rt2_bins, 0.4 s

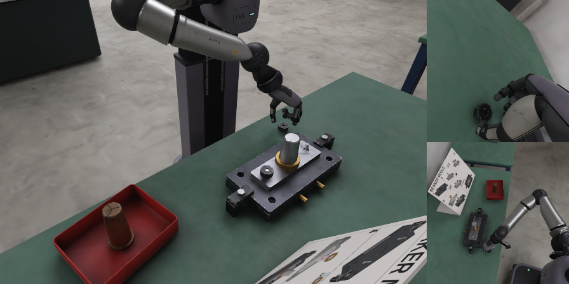R 445 -84 34, 0 0 -100, 69 72 0, 27, tips 12 12 104, 13 67 106, 5 36 62, -8 34 55. Base. Camera 923 -603 515, -66 40 -64, 52 86 1

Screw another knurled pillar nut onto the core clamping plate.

0 128 128 119 128 128 130 169 128 128 128 128 128 128 128 128 128 128 128 128 128 128 128
